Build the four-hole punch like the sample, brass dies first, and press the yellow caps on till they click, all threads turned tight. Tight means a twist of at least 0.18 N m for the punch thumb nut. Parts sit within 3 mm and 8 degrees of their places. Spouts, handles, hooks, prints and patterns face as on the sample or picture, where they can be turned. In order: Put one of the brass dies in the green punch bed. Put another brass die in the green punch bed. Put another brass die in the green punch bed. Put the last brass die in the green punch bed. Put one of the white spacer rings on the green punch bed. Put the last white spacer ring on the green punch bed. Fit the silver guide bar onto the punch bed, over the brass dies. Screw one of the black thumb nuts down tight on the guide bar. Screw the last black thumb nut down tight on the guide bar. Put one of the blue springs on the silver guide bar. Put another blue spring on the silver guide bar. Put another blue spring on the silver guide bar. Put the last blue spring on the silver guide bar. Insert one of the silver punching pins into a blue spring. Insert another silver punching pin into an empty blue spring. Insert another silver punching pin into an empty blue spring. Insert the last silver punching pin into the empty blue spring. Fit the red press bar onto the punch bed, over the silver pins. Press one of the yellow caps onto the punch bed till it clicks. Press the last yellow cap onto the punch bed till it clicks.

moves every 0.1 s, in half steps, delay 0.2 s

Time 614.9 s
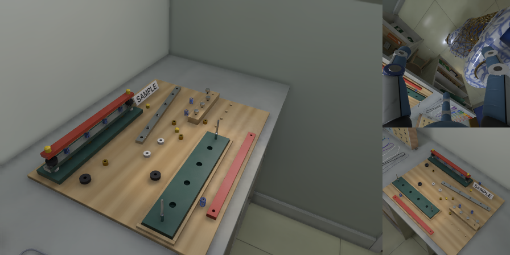C538 R620580326501600501483501402142t500418647i571541647m429541647e646517248

hold
R500494500
R500480500e500482500
R500464500e500464500
R500454500e500454500
R500452500e500456500
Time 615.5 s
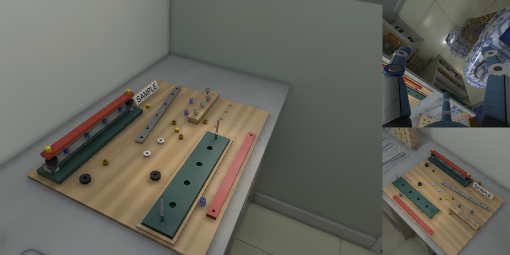C538 R620575325501600501483501402142t500418647i571541647m429541647e646513248

R500458500e500456500
R500474500e500466500
R500492500
hold
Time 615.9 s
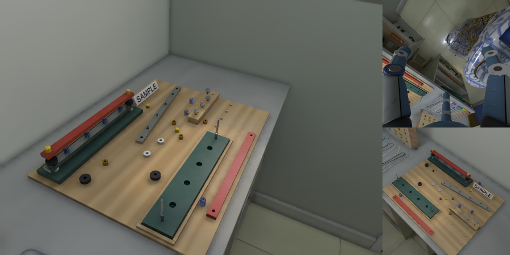C538 R620567325501600501483501402142t500418647i571541647m429541647e646505248

hold
hold
hold
R475500503500502500500t500505500i495497500m505497500
R446504507500506500500t500511500i491495500m509495500
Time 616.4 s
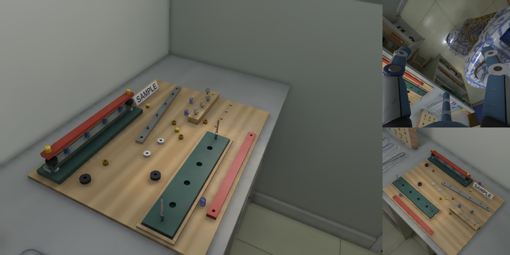C538 R620567325501600501483501402142t500418647i571541647m429541647e646505248

R415506510500510500500t500511500i490494500m510494500
R396508509500512500500t500509499i491495499m509495499
R386508508500512500500t500507500i491495500m509495500
R385510505499514502500t500505500i490494500m510495500
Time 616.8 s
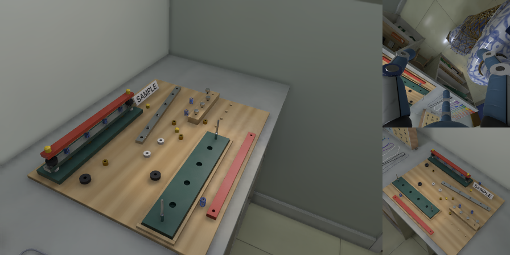C538 R607568327501600500478501403124t500430647i560535647m440535647e637500252

R383510503499514502500t500506500i490494500m510494500
R383510498499514502500t500507500i490494500m510494500
R384510494501514503500t500508500i490494500m510494500
R386510491501514503500t500508500i490494500m510494500
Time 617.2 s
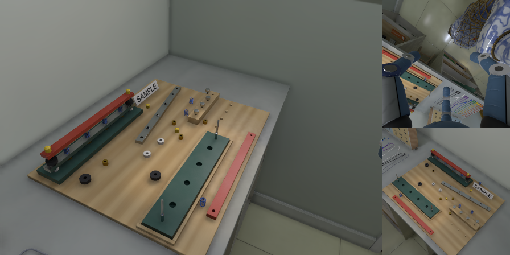C538 R584571327501600500468500405100t500438647i549528647m451528647e621496258

R385510486501512503500t500508500i490494500m510494500
R382510483499512502500t500508500i489494500m510494500
R384510477499514502500t500508500i489494500m511494500
R389512472499514502500t500511500i489494500m511494500
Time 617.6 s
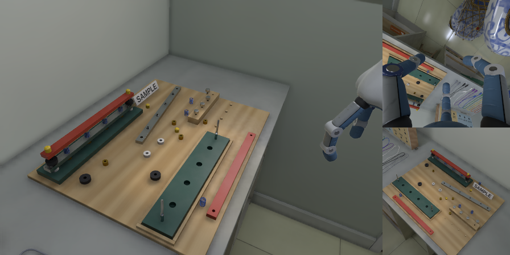C538 R560573325501600500460501409075t500448647i537521647m463521647e603495259

R391512467499514502500t500512500i489494500m511494500
R390512462499514502500t500512500i489494500m511494500
R392512457501512503500t500512500i495497500m505497500
R397512450502512501500t500513500i495497500m505497500
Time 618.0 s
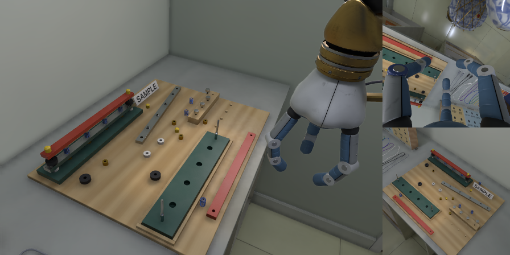C538 R537576319501600500450500413046t500462647i523514647m476514647e588497259

R400512443499514502500t500513500
R403512439499514502500t500504498i493496497m508495497
R416510440499512502500t500512494i482490490m518489490
R430510443499510502500t500503500i498498499m503498499
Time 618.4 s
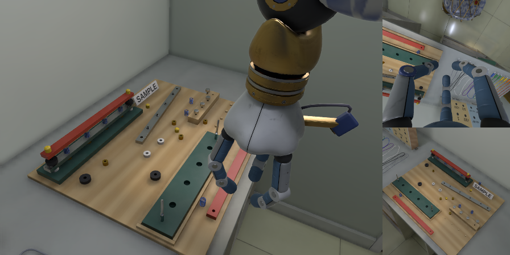C538 R516579308501600500442501418026t500477647i517510647m482510647e575500256

R448508457499508502500t500509498i494496497m506496497
R466506472t500497503i510506505m490506505
R484502485e487506489
R496500494e495502492
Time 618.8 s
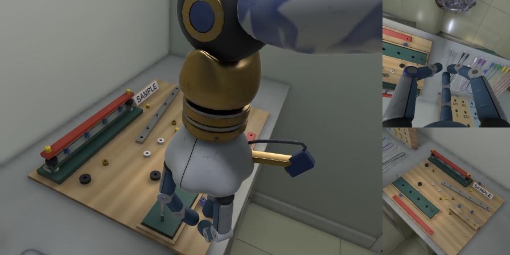C538 R502581297501600500437500422007t500485644i509505643m492504643e569503253

Ri503502501
R501498503500502500500
hold
R500500500500500500500
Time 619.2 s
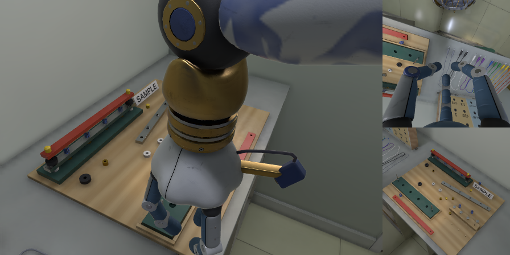C538 R501581296500600500437500422023t500480647i517510647m483510647e568503252

R500500500
B503495497
B508486492
B514475485
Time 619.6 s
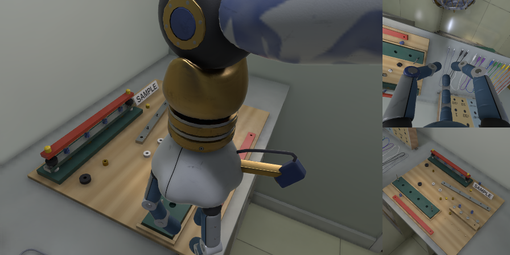C538 R501581296500600500436500423023t500480647i517510647m483510647e568504253

B519465479
B523456474
B526449470
B529444467
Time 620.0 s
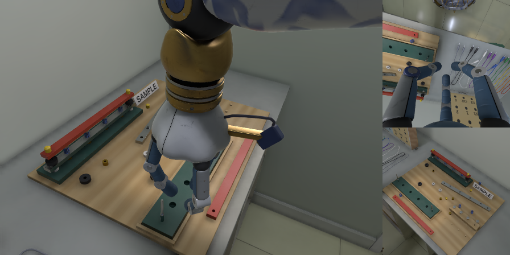C538 R499581318500600500432500427023t500480647i517510647m483510647e564503270

B531441465
B532439464
B532438463
B531440465
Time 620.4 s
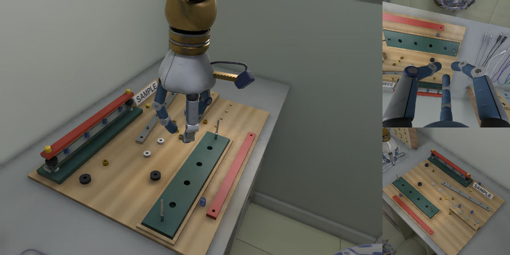C538 R499581355500600500425500434023t500480647i517510647m483510647e558503302

B529445467
B525452471
B521460476
B517468481
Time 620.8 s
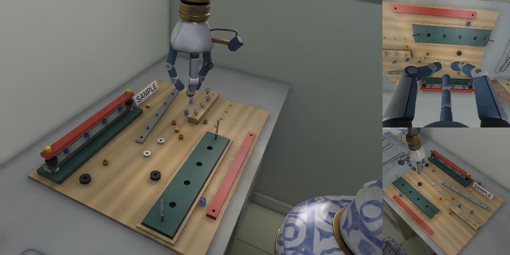C538 R502581392500600500419500441023t500480647i517510647m483510647e556504333

B512477487
B507488493
hold
hold
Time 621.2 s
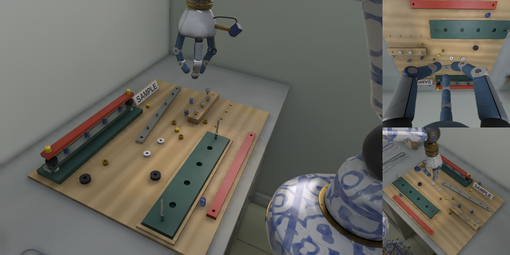C538 R505581408500600499417500444023t500480647i517510647m483510647e556504346

hold
hold
hold
hold
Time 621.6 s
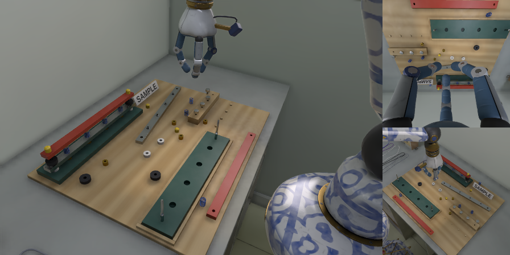C538 R504581408500600500417500444023t500480647i517510647m483510647e556503346

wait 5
R508510514500492500500t500498500i501501500m499501500
R515526527500480500500
R525552542500462500500
R530574550502446501500i501500500
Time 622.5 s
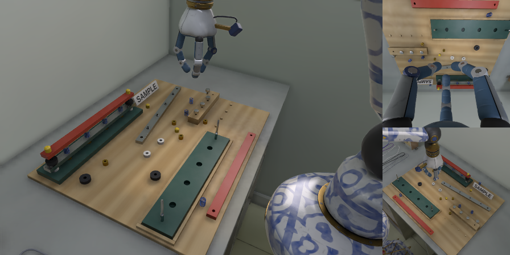C538 R505582409500600500419500441025t500479647i517510647m482510647e555504348

R532586555502436501500
R531590554502434501500
R529592552501434503500
R530592550501434503500
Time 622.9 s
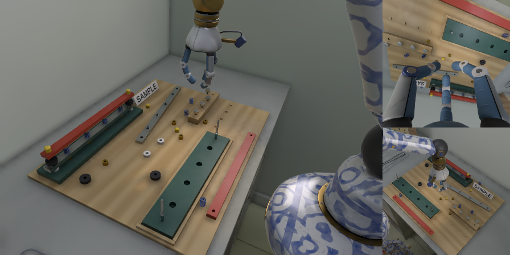C538 R512598420501600500448500415026t500478647i518511647m482511647e552508356

R528590549502438501500
R524584543502442501500
R519572535502450501500
R516558525502460501500
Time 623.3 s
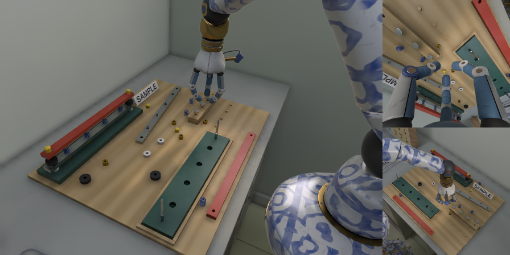C538 R517617430501600500491500400026t500478647i519511647m482511647e549514368

R511542517502476501500e508514531
R505528508502490501500e510508523
R503512503
hold
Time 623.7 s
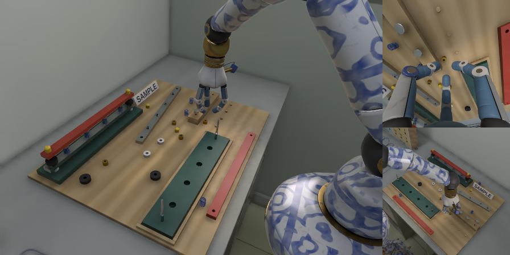C538 R520628435500600500515500401026t500478647i519511647m482511647e550518375

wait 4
R500500500
hold
hold
Ri487493497
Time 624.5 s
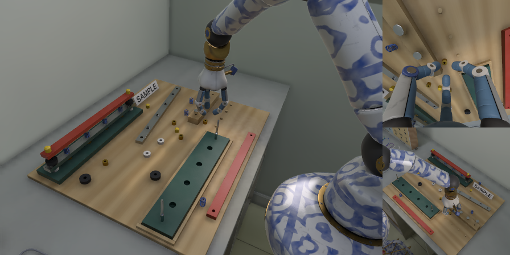C538 R520629435500600500515500401026t500478647i519511647m482511647e550518376

Ri482490490
Ri482490490
Ri484490488
Ri485491486
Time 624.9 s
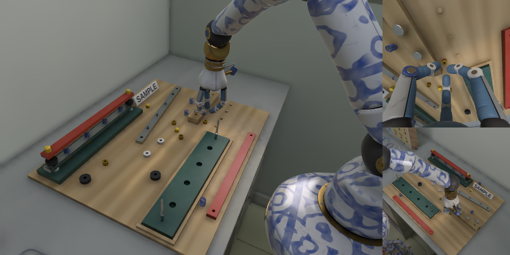C538 R520629435500600500515500401014t500478647i503502639m482511647e550518376

Ri486492485
Ri488493485
Ri492496488
Ri496498490
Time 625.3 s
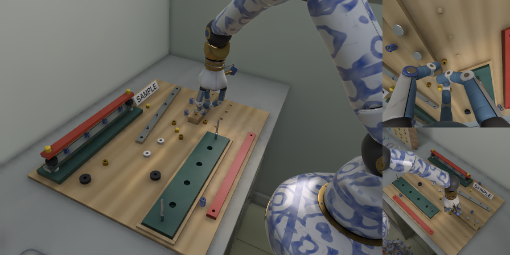C538 R520629435500600500515500401023t500479647i486492622m482511647e550518376

Ri498499492
Ri499499492
Ri499499492
R500502500i500500498
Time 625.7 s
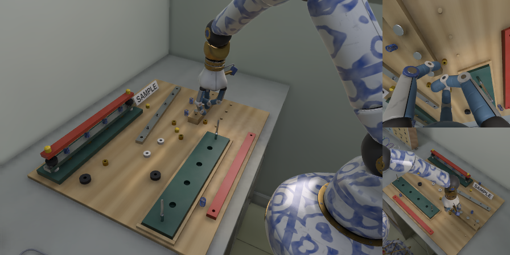C538 R520629435500600500515500401027t500478647i481489611m482511647e550518376

R501512498500506500500i500500498e503502508
R504524495500514500500i500500498e504506512
R503534497500514500500i500500498e499512515
R501540496500508500500i500500498
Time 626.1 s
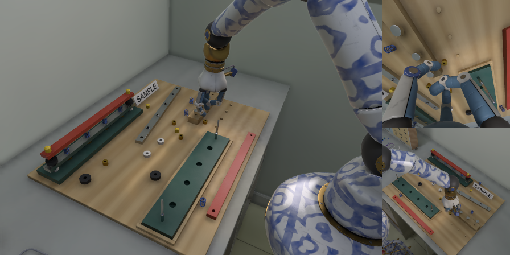C538 R521632434500600500511500401027t500478647i481489606m482511647e551518377

R501536498i500500498
R502524501
R502512501i500500498
hold
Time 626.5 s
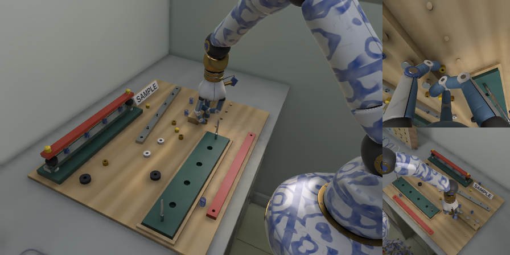C538 R521639434500600500507500400027t500478647i481489604m482511647e549521379

Ri500500498
hold
R500500500i500500498
R500504500
R500508500i500500498
R500510500
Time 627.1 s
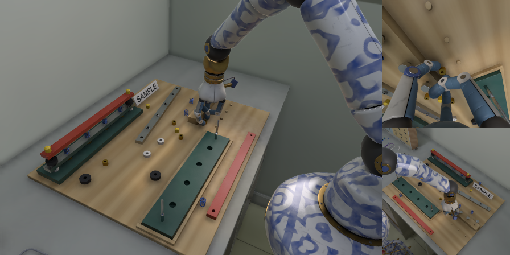C538 R521639434500600500507500400027t500478647i481489601m482511647e549522380

R500498500i500500498
hold
hold
Ri500500498
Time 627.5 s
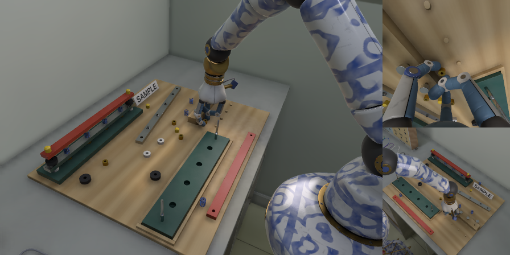C538 R521640434500600500507500400027t500479646i481489599m482511647e549522380

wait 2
R497498501i501500499
R497496501
Ri500500499
Ri500501498
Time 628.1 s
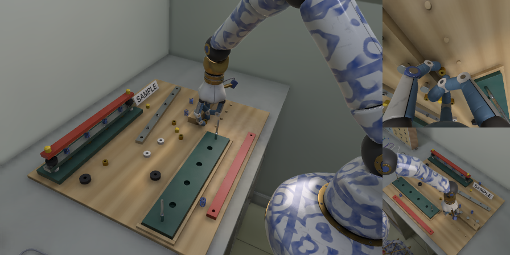C538 R521640434500600500507500400026t500479646i482489597m482511647e549522380

hold
Ri500500499
Rt500498501m502499500
R500500500t500497500
hold
Rm502499500
Rm502499500
Rm502499500
Rm502499500
Rm502499500
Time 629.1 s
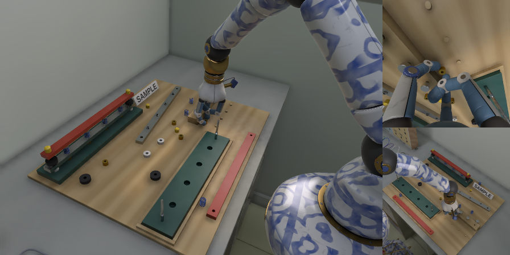C538 R521639434500600500507500400024t500478646i482490595m485509647e549522380

Rm502499500
Rm502498500
hold
hold
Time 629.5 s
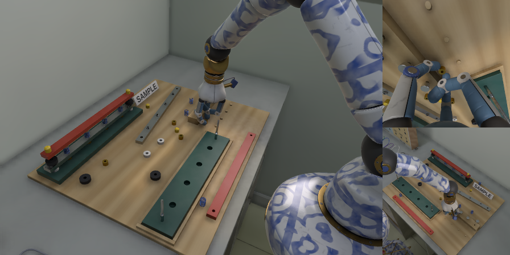C538 R521639434500600500507500400023t500478646i482490595m487508647e549522380

R501492498m501500500
R502488494
R506492483
R507502477
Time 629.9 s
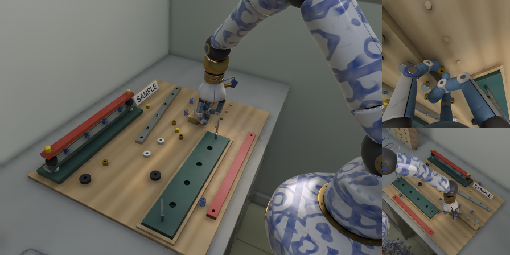C538 R521638434500600501507501400023t500477646i482490595m488507647e550521379

R505508481
R504510491
R501506496t500499500
hold
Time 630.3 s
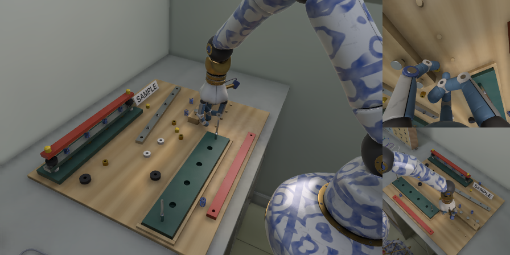C538 R522639430500600501507501400023t500476646i482490595m488507647e550519378

hold
hold
hold
Rm498501500
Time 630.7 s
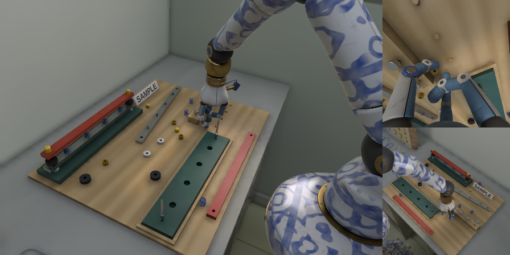C538 R522639430500600500507500400024t500475646i482490595m487507647e550519378

hold
Rm498501500
Rm498501500
Rm498501500
Rm498501500
Rm498501500
Rm498501500
Rm498501500
R500500500m498501500
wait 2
R504500506503504508500
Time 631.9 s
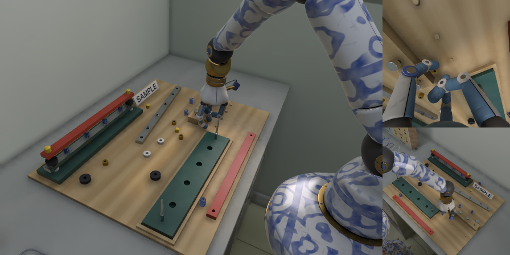C538 R522639430500600500507500400028t500475646i482490595m482510647e550520378

R508502512509506516500e539484515
R506502513509508523500e553484523
R497502514510508523500e555486523
R492504510510506523500e552490522
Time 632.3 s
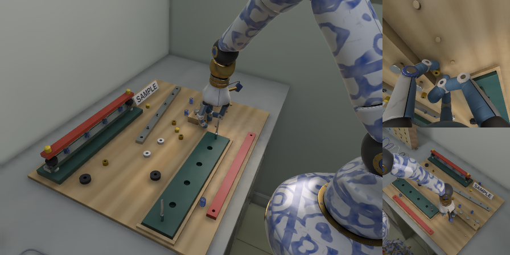C538 R523640432491599505503505400028t500475646i482490595m482510647e557517380

R491504507509506521500e546494520
R494502504506504513500e529498513
hold
hold
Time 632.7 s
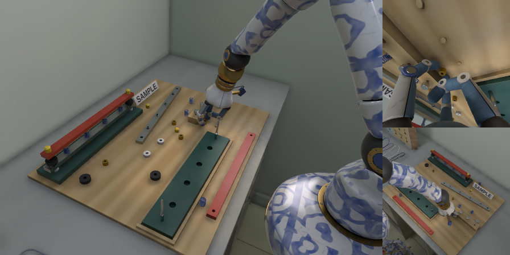C538 R521640434478597511498511401028t500475646i482490595m482510647e565516384

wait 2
Rt500497500m502499500
hold
Rt500507498
Rt500507498m502499500
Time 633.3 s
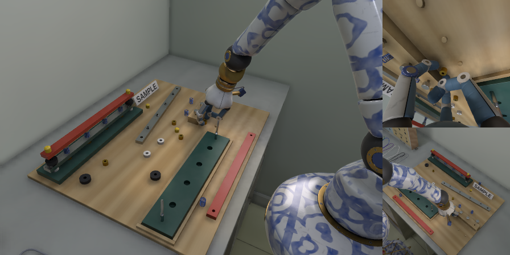C538 R521640433477597511498511401029t500474646i482490595m483510647e565516384

Rt500507498
Rt500506498m502499500
Rt500506498m502499500
Rt500506498
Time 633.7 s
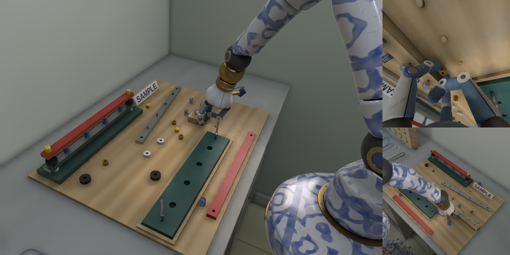C538 R521640433477597511498511401023t500481644i482490595m484509647e565516384

R500500500t500506498m502499500
Rt500506498
Rt500506498
Rt500506498
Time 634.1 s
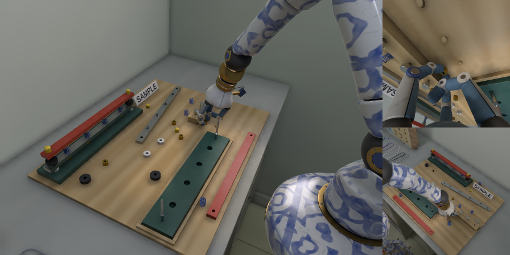C538 R521640433477597511498511401018t500488642i482490595m484509648e565516384

Rt500506497
R501498496t500506497
R503494493t500506497
R507496488t500506497e512492496
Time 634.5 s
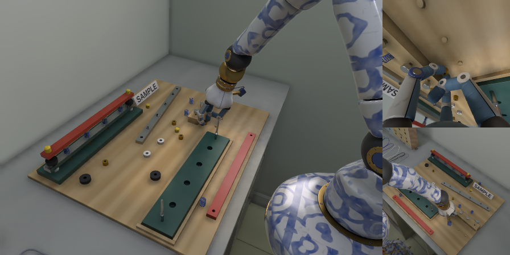C538 R521640434477597511498511401017t500491642i482490595m484510648e565516384

R508498484t500506497e515492499
R507502488m503496499e513496501
R505504493e507498503
R501504496
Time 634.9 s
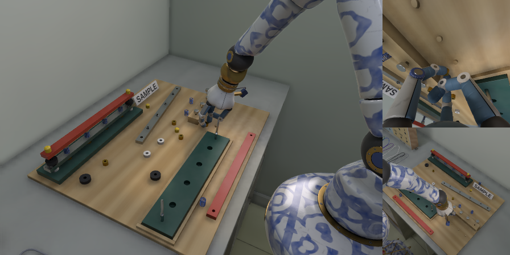C538 R522640431477597511498511401016t500494640i482490595m482513649e568514384

Rt500500499
Rt500499500
Rt500498500m504497499
Rt500497500m500499499
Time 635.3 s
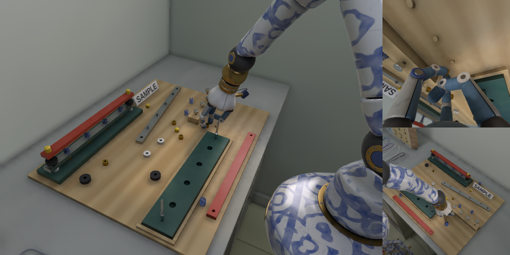C538 R522640430477597511498511401017t500493641i482490595m481511649e568514384

Rm498501500
Rt500497501
Rt500497500m498501499
Rt500497500
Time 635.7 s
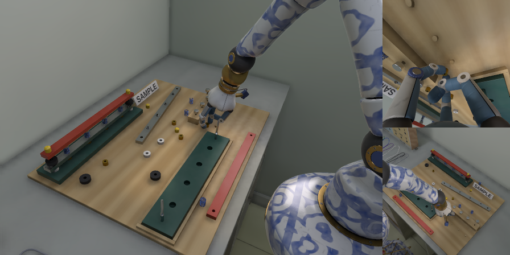C538 R522640430477597511498511401019t500490641i482490595m481511649e568514384

Rt500497500m498501499
Rt500497500
Rt500497500m500500499
Rt500497500m501499499
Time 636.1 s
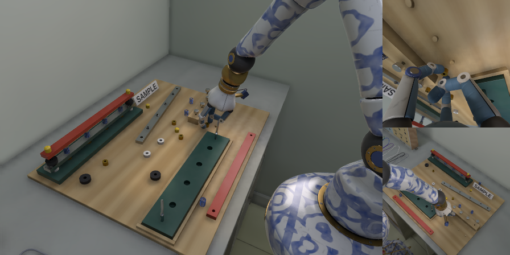C538 R522640430477597511498511401023t500486641i482490595m479512648e568515384

hold
hold
R500482500499502497500
R497466501495504492500t500500499
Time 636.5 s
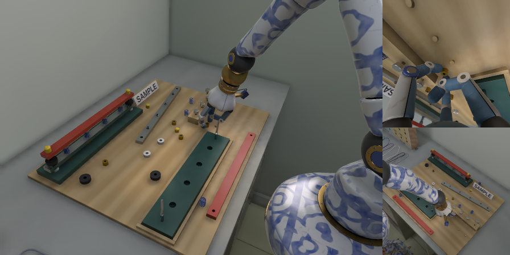C538 R522640430477597511498511401025t500483641i482490595m480511647e568515384

R496458500489508483500
R493458502485510473500
R492460503485512473500t500501499
R495468502486510475500
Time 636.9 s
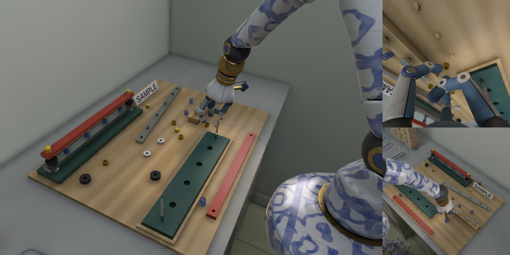C538 R522633430489599506494505400025t500483640i482490595m480511647e563513379

R497482501491506484500t500501499
Rt500501499
Rt500501499
R502500501t500501499
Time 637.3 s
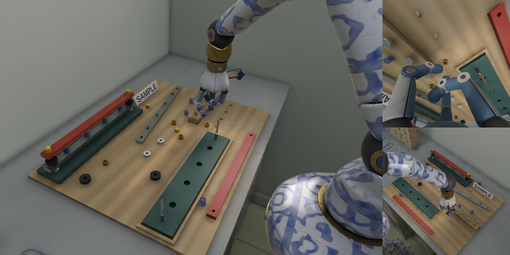C538 R521628431501600500490500401024t500484639i482490595m480511647e559515378

Rt500501499
Rt500501499
Rt500501499
Rt500501499
Ri500500501
Rt500492505i505503516m493504503
Rt500472512i522513543m477514505
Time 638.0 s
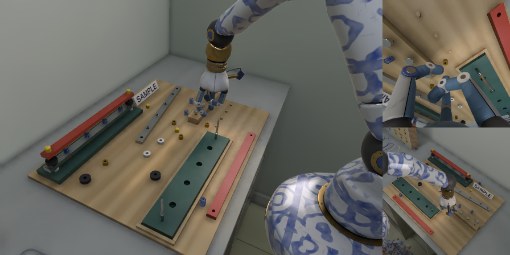C538 R522628431501600500490500401023t500486637i482490595m480511647e559515378

Rt500452512i565538553m460523503
Rt500446504i576544535m458524497
Rt500461497i565537508m471517494
Ri537521494
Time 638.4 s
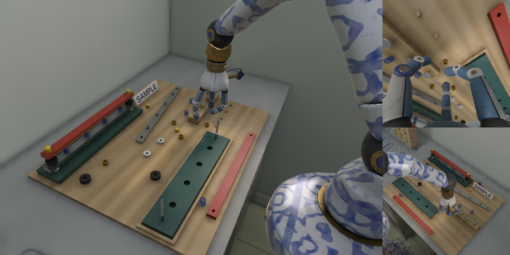C538 R522628431501600500490500401095t500438651i534520652m443533652e559515379

hold
Rt500498499
R498500499500502500500t500505500i499499499m502499500
R494510500500510500500t500513500i492496500m507496500
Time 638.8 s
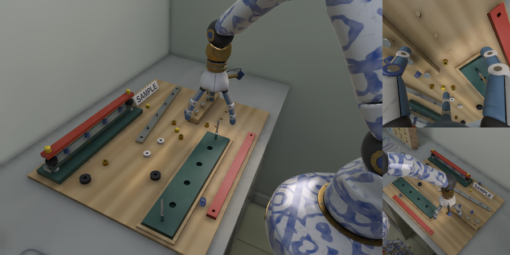C538 R522628431501600500490500401142t500419647i570541647m429541647e559515378

R492518499500516500500t500513500i489494500m510494500
R494522500500512500500t500509500i490494500m509494500
R496520500499506502500t500505500i490494500m509495500
Rt500504500i490494500m510495500
